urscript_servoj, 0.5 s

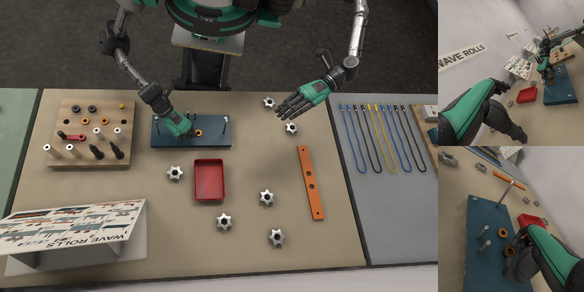R joints 17 30 -34 116 48 -70 -19, 390 -31 33, 1 6 -100, 46 89 6, 14, tips 17 26 107, 18 66 108, 6 45 63, -10 42 56, -22 41 51. L joints 91 121 -101 129 150 -42 -80, 329 312 214, 32 -39 -87, -55 67 -50, 96, tips 15 12 123, 21 -106 124, 4 -106 125, -13 -107 122, -28 -104 102. Torso joints 322. Base. Camera 817 74 924, -41 3 -91, -13 99 9
servoj([0.2930, 0.5208, -0.5994, 2.0283, 0.8368, -1.2172, -0.3325]) # right
rq_move(218) # right
set_thumb([0.017, 0.026, 0.107]) # right
set_index([0.018, 0.066, 0.108]) # right
set_middle([0.006, 0.045, 0.063]) # right
set_ring([-0.010, 0.042, 0.056]) # right
set_little([-0.022, 0.041, 0.051]) # right
servoj([1.5855, 2.1163, -1.7543, 2.2582, 2.6159, -0.7307, -1.3884]) # left
rq_move(0) # left
set_thumb([0.015, 0.012, 0.123]) # left
set_index([0.021, -0.106, 0.124]) # left
set_middle([0.004, -0.106, 0.125]) # left
set_ring([-0.013, -0.107, 0.122]) # left
set_little([-0.028, -0.104, 0.102]) # left
set_torso([0.322])
set_base([0.000, 0.000, 0.0000])

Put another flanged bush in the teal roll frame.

servoj([0.2831, 0.5194, -0.6066, 2.0096, 0.8302, -1.1950, -0.3462]) # right
rq_move(255) # right
set_thumb([0.018, 0.036, 0.103]) # right
set_index([0.020, 0.055, 0.103]) # right
set_ring([-0.011, 0.042, 0.057]) # right
set_little([-0.021, 0.041, 0.052]) # right
set_base([0.000, 0.000, 0.0001])
